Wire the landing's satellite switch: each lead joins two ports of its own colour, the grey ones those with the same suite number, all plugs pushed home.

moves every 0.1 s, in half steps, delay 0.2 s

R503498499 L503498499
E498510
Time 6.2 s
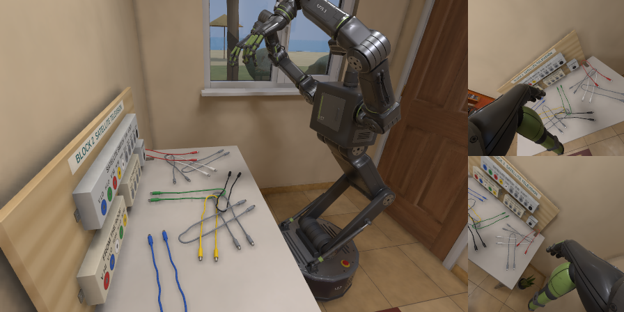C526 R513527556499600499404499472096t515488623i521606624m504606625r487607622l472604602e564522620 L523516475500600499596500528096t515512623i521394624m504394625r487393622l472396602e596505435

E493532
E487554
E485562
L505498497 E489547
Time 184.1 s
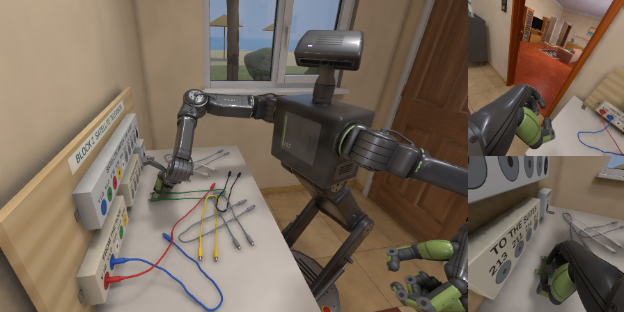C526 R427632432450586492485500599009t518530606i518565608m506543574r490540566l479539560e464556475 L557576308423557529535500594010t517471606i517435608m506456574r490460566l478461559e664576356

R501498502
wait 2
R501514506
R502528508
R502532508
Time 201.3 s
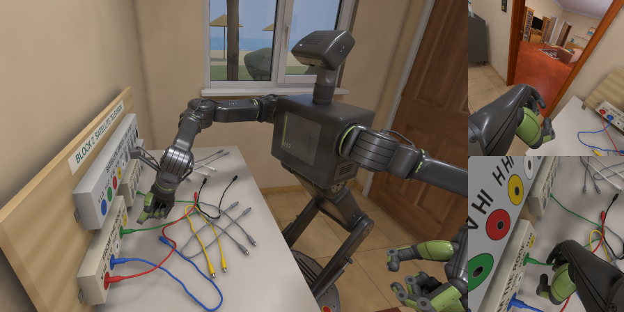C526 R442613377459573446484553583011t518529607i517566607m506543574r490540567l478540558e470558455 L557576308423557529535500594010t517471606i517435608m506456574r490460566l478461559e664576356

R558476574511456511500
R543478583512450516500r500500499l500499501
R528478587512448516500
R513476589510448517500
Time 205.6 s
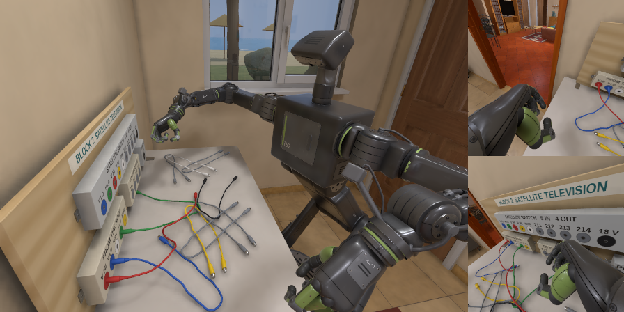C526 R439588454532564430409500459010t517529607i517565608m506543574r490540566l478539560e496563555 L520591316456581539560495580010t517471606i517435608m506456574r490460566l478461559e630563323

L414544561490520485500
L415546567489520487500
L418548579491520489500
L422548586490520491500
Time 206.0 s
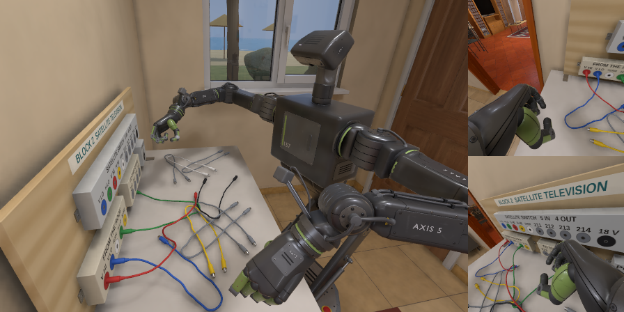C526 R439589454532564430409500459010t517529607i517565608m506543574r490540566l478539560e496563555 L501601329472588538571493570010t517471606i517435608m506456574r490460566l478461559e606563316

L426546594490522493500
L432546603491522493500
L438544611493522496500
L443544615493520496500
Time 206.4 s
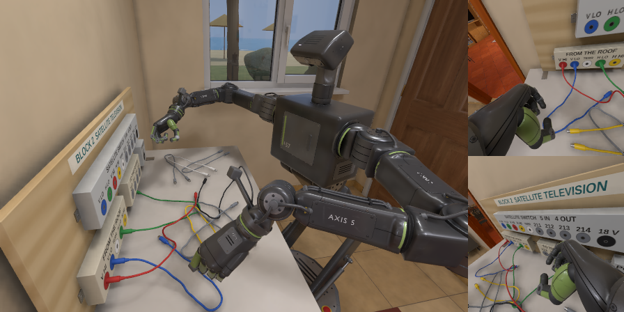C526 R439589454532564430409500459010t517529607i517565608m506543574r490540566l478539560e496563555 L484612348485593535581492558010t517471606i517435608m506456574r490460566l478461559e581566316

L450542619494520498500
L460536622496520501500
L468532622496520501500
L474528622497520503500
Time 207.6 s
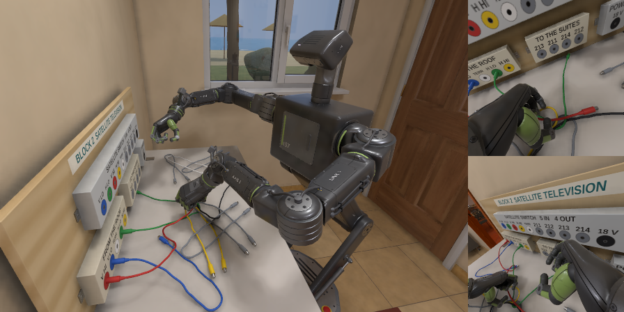C526 R439589454532564430409500458010t517529607i517565608m506543574r490540566l478539560e496563555 L466631427496595532598497520010t517471606i517435608m506456574r490460566l478461559e533583349

L507498556501506504500
L508498544501504502500
L508498531501504502500
L505496518
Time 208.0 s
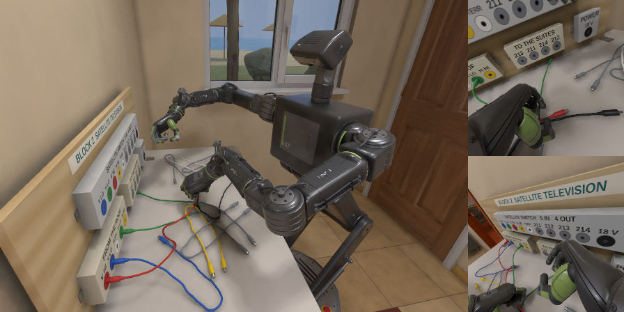C526 R439589454532564430409500458010t517529607i517565608m506543574r490540566l478539560e496563555 L467632439496594533599499515010t517471606i517435608m506456574r490460566l478461559e529585357

L502498507
hold
hold
hold
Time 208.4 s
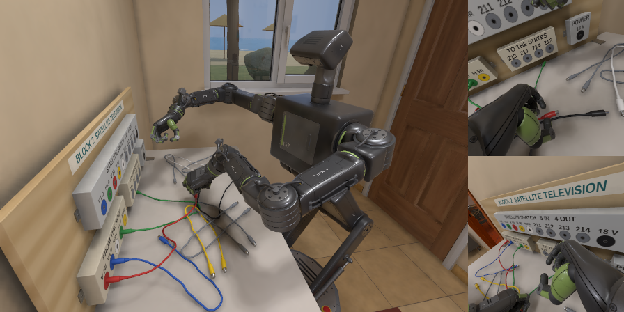C526 R439589454532564430409500458010t517529607i517565608m506543574r490540566l478539560e496563555 L468632443495594533599500514010t517471606i517435608m506456574r490460566l478461559e528586359

hold
L504496499
L507496498
L505496497
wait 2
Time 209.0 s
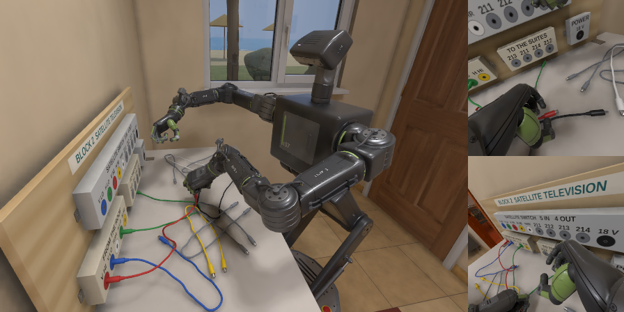C526 R439589454532564430409500458010t517529607i517565608m506543574r490540566l478539560e496563555 L468631442495594533599500514010t517471606i517435608m506456574r490460566l478461559e528585358

L497512497502500501500
L491528493504500501500
L491532493504500501500
L497526495
L502524494
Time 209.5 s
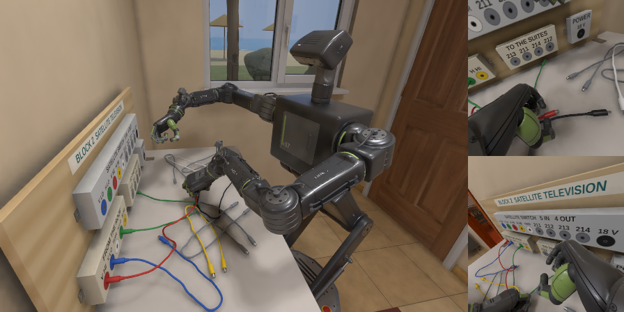C526 R439589454532564430409500458010t517529607i517565608m506543574r490540566l478539560e496563555 L467635442495594535599500514010t517471606i517435608m506456574r490460566l478461559e529589358

L503520497
L503512497
hold
Lr500500501
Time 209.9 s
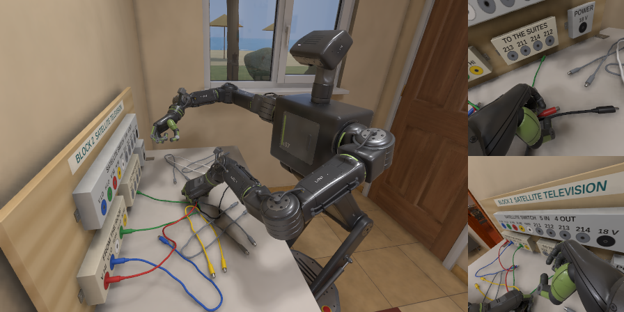C526 R439589454532564430409500458010t517529607i517565608m506543574r490540566l478539560e496563555 L466641441495593535599500514010t517471606i517435608m506456574r490460566l478461559e530592358

Lt501496501i501505500
hold
Li501506500
Lt500497500i500506500
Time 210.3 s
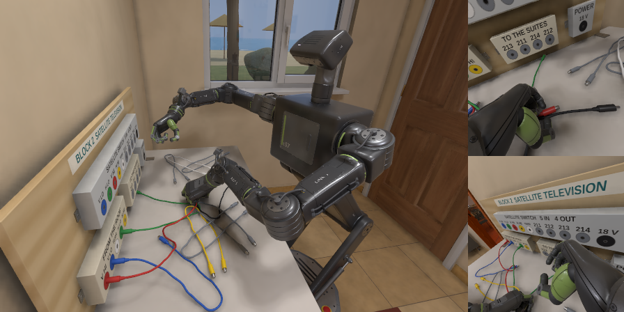C526 R439589454532564430409500458010t517529607i517565608m506543574r490540566l478539560e496563555 L466641441495593535599500514008t517470606i518437608m506456574r490460566l478461559e530592358

Li500501499
Lt500497499
Lt500496499i500499499
Lt500496499
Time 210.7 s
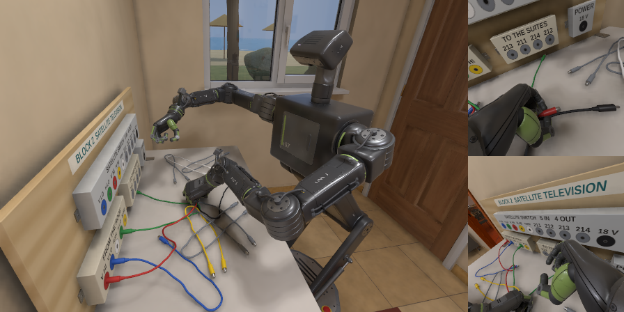C526 R439589454532564430409500458010t517529607i517565608m506543574r490540566l478539560e496563555 L466641441495593535599500514004t517467607i518440608m506456574r490460566l478461560e530592358

Lt500496499
Lt500496499
hold
hold
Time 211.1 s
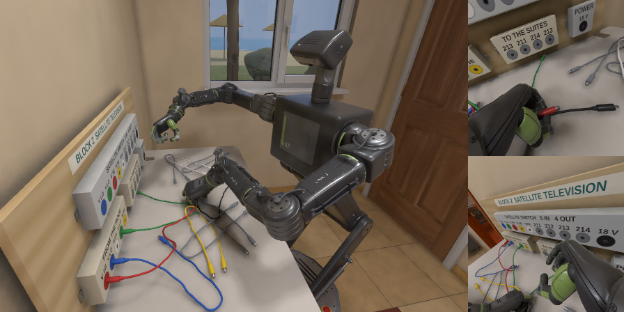C526 R439589454532564430409500458010t517529607i517565608m506543574r490540566l478539560e496563555 L466641441495593535599500514002t517465607i518439608m506456574r490460566l478461560e530592358

hold
hold
Lt500496499
hold
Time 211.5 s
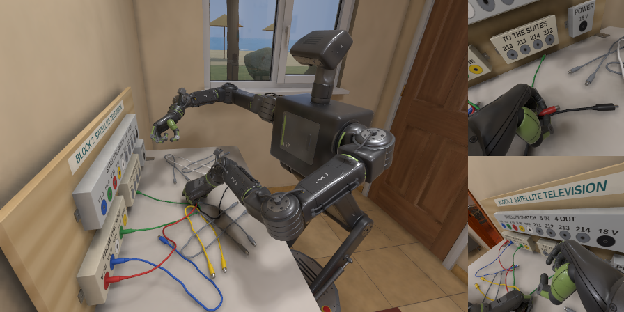C526 R439589454532564430409500458010t517529607i517565608m506543574r490540566l478539560e496563555 L466641441495593535599500514002t517465608i518439608m506456574r490460566l478461560e530592358

hold
Lt501498497i501504498r500500499
Lt502491493i502511495m500500497r500500497l501500498
Lt502484489i503516491
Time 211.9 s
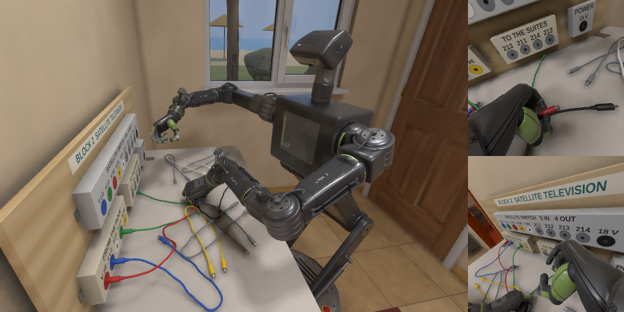C526 R439589454532564430409500458010t517529607i517565608m506543574r490540566l478539560e496563555 L466641441495593535599500514001t517464608i518439608m506456574r490460566l478461560e530592358

Lt502482488i503516491m500500497r500500497l501500497
Lm500500497r500500497
Li502515491m500500497r500500497l501500497
Lm500500497r500500497
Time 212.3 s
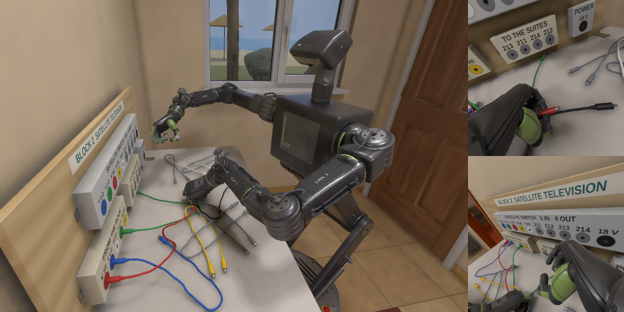C526 R439589454532564430409500458010t517529607i517565608m506543574r490540566l478539560e496563555 L466641441495593535599500514000t516464606i519442606m506456571r490460563l479461557e530592358

Lm500500497r500500497l500500498
L502496499m500500497l500500498
L502482501m500500497r500499497l500500498
L502464501
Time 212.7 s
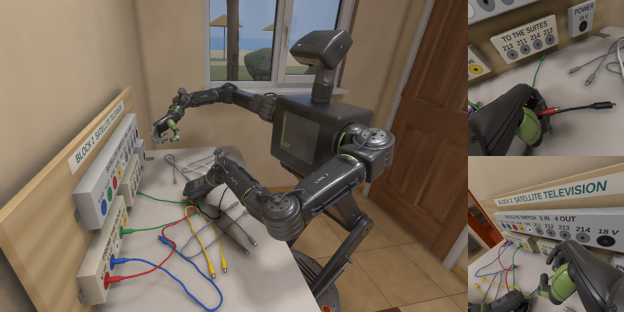C526 R439589454532564430409500458010t517529607i517565608m506543574r490540566l478539560e496563555 L466641441495593535599500514000t516463606i519442607m506456567r491460560l479461554e530592358

L502456501m500499497l500499498
L502460499
L502476499t504483489r499499499
hold
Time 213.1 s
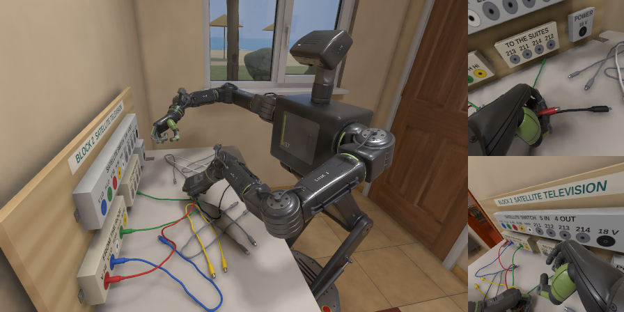C526 R439589454532564430409500458010t517529607i517565608m506543574r490540566l478539560e496563555 L466634441495593535599500514000t516463606i519442607m506455564r491459557l479460552e529588358

L502496501502502501500r499499499l500499500
hold
L502498499500500500500
Lr500498499
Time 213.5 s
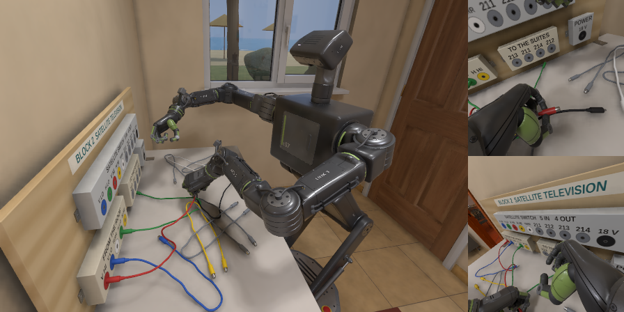C526 R439589454532564430409500458010t517529607i517565608m506543574r490540566l478539560e496563555 L466632441495593536599500513000t516463606i519442607m506455563r490459556l478459551e529588357

hold
hold
L512492501502500492500
L522486504503500482500e491478504
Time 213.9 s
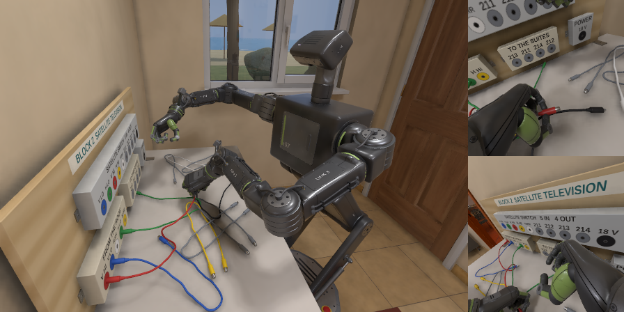C526 R439589454532564430409500458010t517529607i517565608m506543574r490540566l478539560e496563555 L466632441495593536599500514000t516463606i519442607m506455563r490457556l478459551e529588357

L531480507503500474500
L538478506505500468500
L540476507506500464500
L538476506505500466500
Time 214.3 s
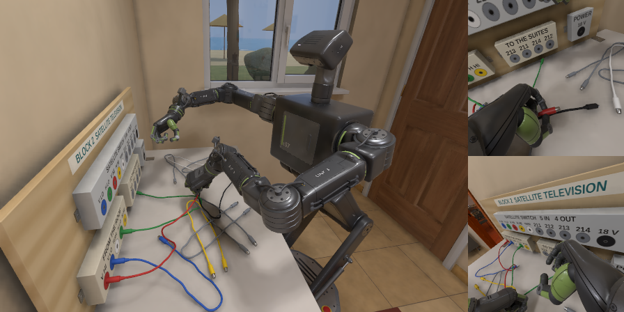C526 R439589454532564430409500458010t517529607i517565608m506543574r490540566l478539560e496563555 L472629442509592538598485514000t516463606i519442607m506455563r490457556l478459551e528583358

L534480505504500472500
L528484506502502478500
L516490502502502486500
L506494500
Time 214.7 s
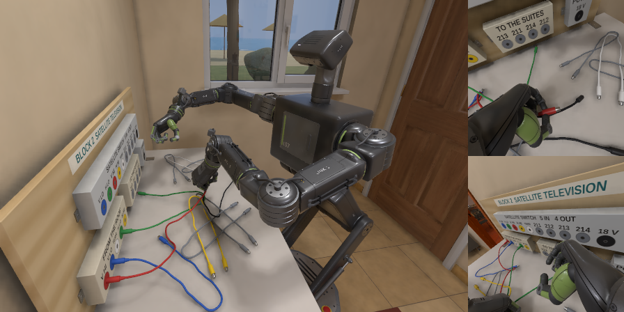C526 R439589454532564430409500458010t517529607i517565608m506543574r490540566l478539560e496563555 L480625443530586541591462513000t516463606i519442607m506455563r490457556l478459551e526581359

hold
hold
hold
hold
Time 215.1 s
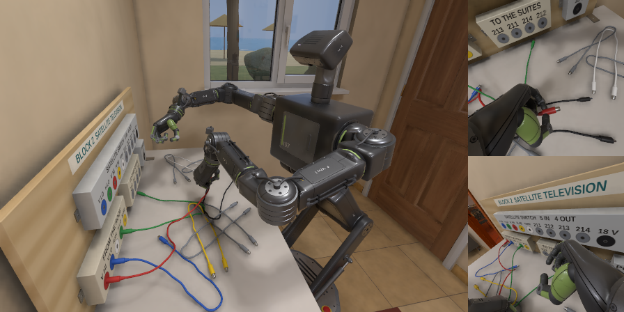C526 R439589454532564430409500458010t517529607i517565608m506543574r490540566l478539560e496563555 L481624444534585541590458512000t517463606i519442607m506455563r490457556l478459551e526581359

hold
hold
L505472497
L508442494
L522424479501500502500
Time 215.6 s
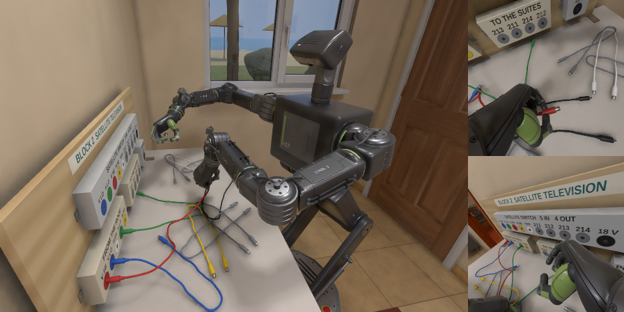C526 R439589454532564430409500458010t517529607i518565608m506543574r490540566l478539560e496563555 L481622443534585541590458512000t517463606i519442607m506455563r490457556l478459551e526580359

L539416465500502506500
L548412455502504509500e525456449
L551414452502506507500e529456448
L553420444502506507500
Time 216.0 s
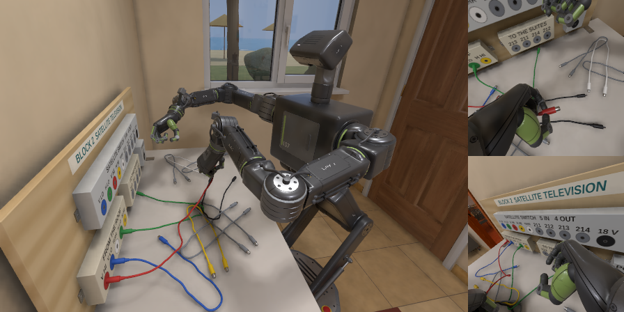C526 R439589454532564430409500458010t517529607i517565608m506543574r490540566l478539560e496563555 L488605437531586541592462511000t517463606i519442607m506455563r490457556l478459551e529572351

L555428437502506509500
L555438428504506509500
L558450421504508509500
L557460414504508509500
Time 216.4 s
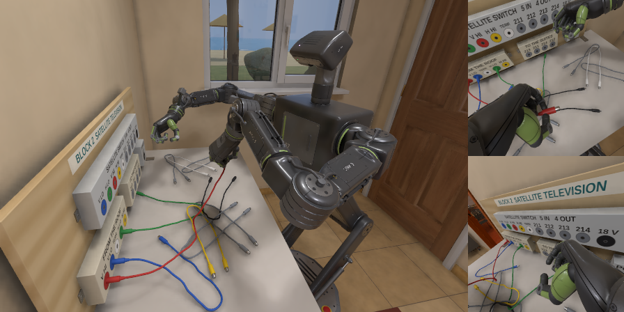C526 R439589454532564430409500458010t517529607i517565608m506543574r490540566l478539560e496563555 L499589423527587542595468506000t517463606i519442607m506455563r490457556l478459551e540566337

L558468412504508509500
L558474410503508511500
L555478407503508511500
L552488404504508509500
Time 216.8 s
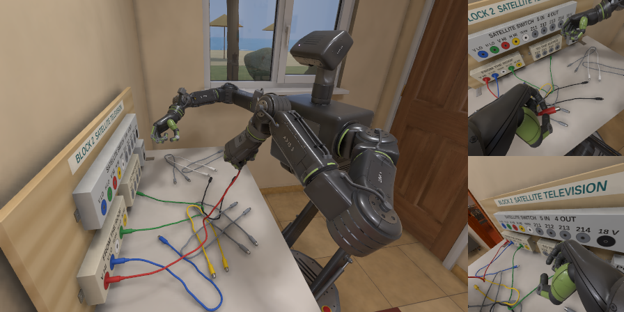C526 R439589454532564430409500458010t517529607i517565608m506543574r490540566l478539560e496563555 L511582404521588543597476500000t517463606i519442607m506455563r490457556l478459551e561567323

L548502403506508510500
L539518405505508512500
L531534405503508511500e631514493
L524546407504508509500
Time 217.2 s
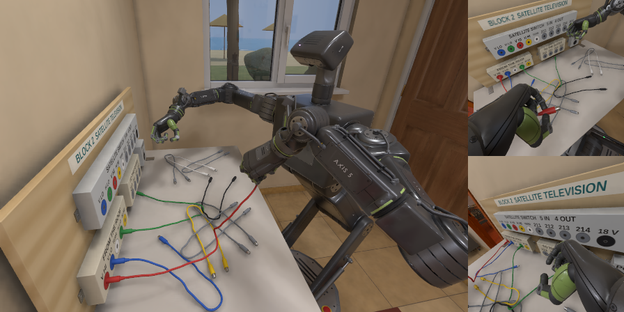C526 R439589454532564430409500459010t517529607i517565608m506543574r490540566l478539560e496563555 L520582383516588545599485494000t517463606i519442607m506455563r490457556l478459551e590573316

L519554410504508509500
L517558411504508509500
L518560414504506509500
L518568422502506509500
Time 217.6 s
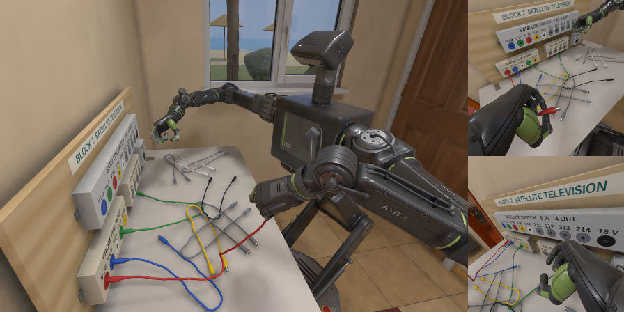C526 R439589454532564430409500458010t517529607i517565608m506543574r490540566l478539560e496563555 L524594362513587547599492488000t517463606i519442607m506455563r490457556l478459551e613573317

L517578432502506507500
L518590451502506507500
L517598469
L516598486499502502500
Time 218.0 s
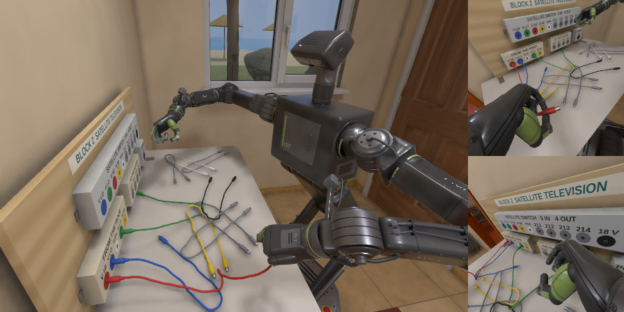C526 R439588454532564430409500458010t517529607i517565608m506543574r490540566l478539560e496563555 L528615347509586549599499483000t517463606i519442607m506455563r490457556l478459551e622572320

L514592496499502502500
L510580501
L506564500499500502500
L504552501
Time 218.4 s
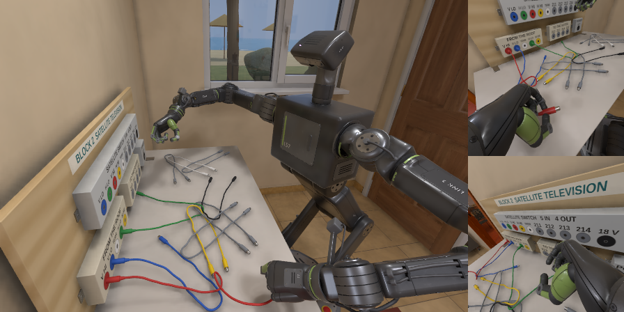C526 R439588454532564430409500458010t517529607i517565608m506543574r490540566l478539560e496563555 L531632346509586549598500482000t517463606i519442607m506455563r490457556l478459551e623575321

L502544501
L500524500
hold
hold
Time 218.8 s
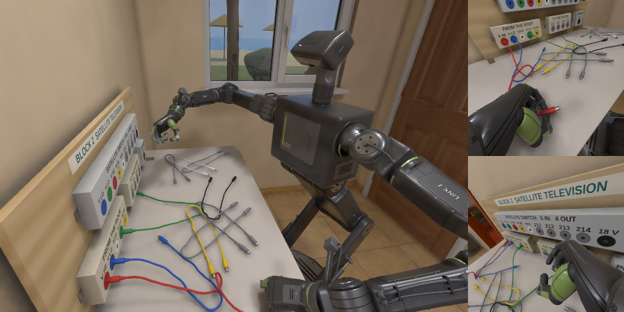C526 R439588454532564430409500458010t517529607i517565608m506543574r490540566l478539560e496563555 L531642346509586550598500482000t517463606i519442607m506455563r490457556l478459551e622579321

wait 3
L500498500
hold
L499498502
hold
L500498500
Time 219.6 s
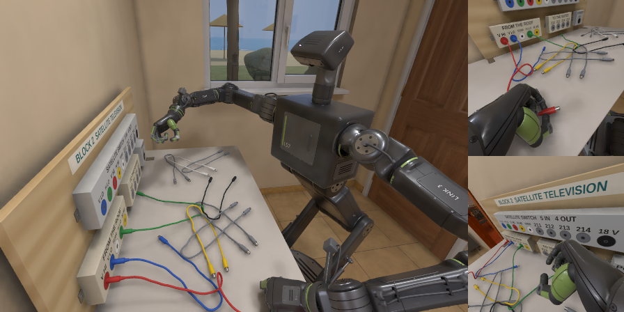C526 R439588454532564430409500458010t517529607i517565608m506543574r490540566l478539560e496563555 L531642346508587549598500483000t517463606i519442607m506455563r490457556l478459551e622579321

Lt502487492i501512493
Lt501495498i501505498
Lt500501500i501499500
Lt500503501i500497500
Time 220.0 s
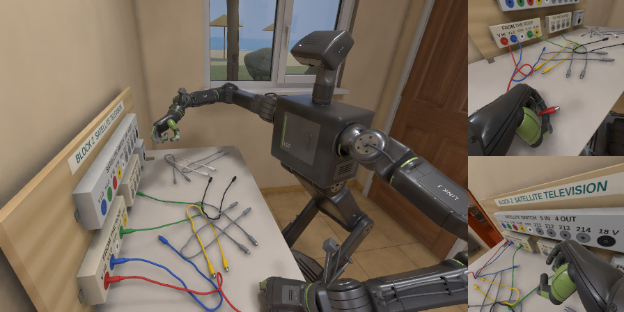C526 R439588454532564430409500458010t517529607i517565608m506543574r490540566l478539560e496563555 L531642346508587549598500483000t517463606i518442607m506455563r490457556l478459551e622579321

Lt500505500i500496499
Li500497500
hold
hold
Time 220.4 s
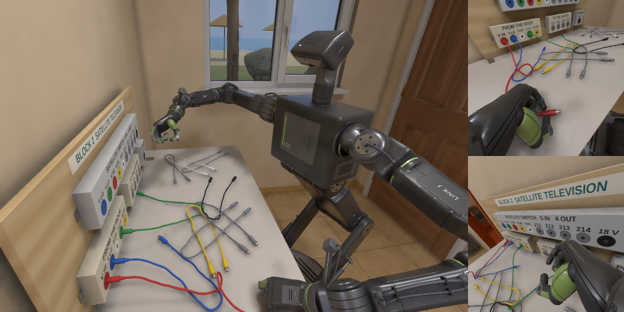C526 R439588454532564430409500458010t517529607i517565608m506543574r490540566l478539560e496563555 L531642346508587549598500483006t516468606i519437607m506455563r490457556l478459551e622579321

L502496501
L502478501
L500456500
L500442500m500501503r500502502l500501502
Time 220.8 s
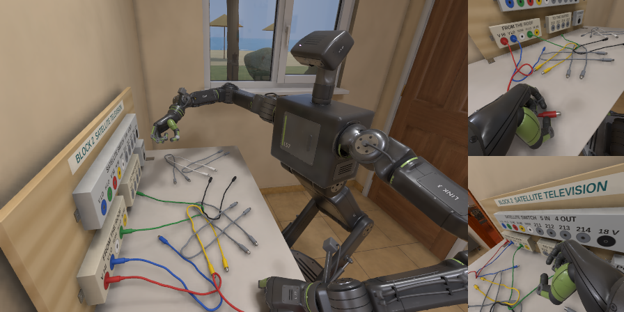C526 R439589454532564430409500458010t517529607i517565608m506543574r490540566l478539560e496563555 L531640346508587549598500483007t516469606i519437607m506455563r490457556l478459551e622578321

L502438501t501501500i499499500m500501506r500501504l501503503
L502444501t501502500r500502507l500502505
L499454502m500500506
L500474500m500500506r500500504l501500503
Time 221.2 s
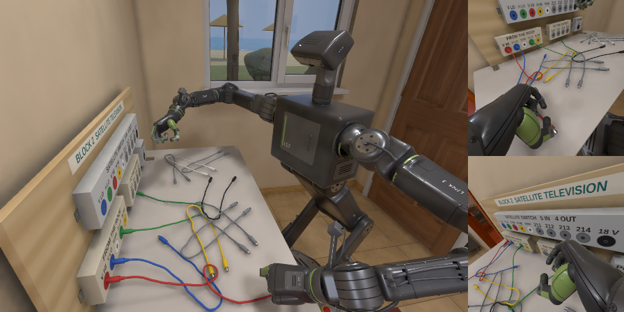C526 R439588454532564430409500458010t517529607i517565608m506543574r490540566l478539560e496563555 L531627346508587549598500483008t517469606i518436607m506456568r490458560l479461554e624574321

Lr500500502l501500502
L502498501r500500502
Lm500500501l500500502
R502500501500502500500t500505500i501495500 L499496498r500500502
R504506507502516501500 L489476487502496499500r500501501
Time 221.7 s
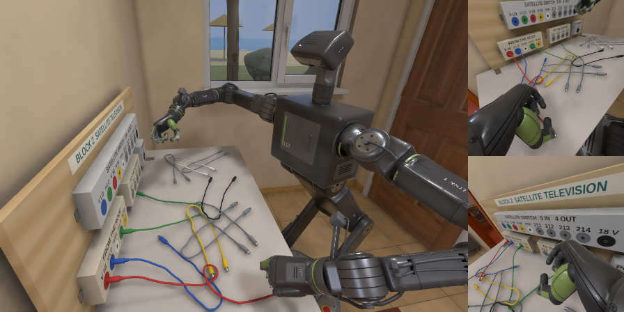C526 R439588454532564430409500458010t517529607i517565608m506543574r490540566l478539560e496563555 L531624346508587549598500483009t517470606i518436607m506456574r490459564l479461558e625573321

R508510515506530500500i501495500 L478452473504492499500r500501501
R514512518508540500500 L470430460506490500500e477500492
R515516521508548502500t500501500 L463418452506488500500
R515518521508554502500 L460414449506486500500
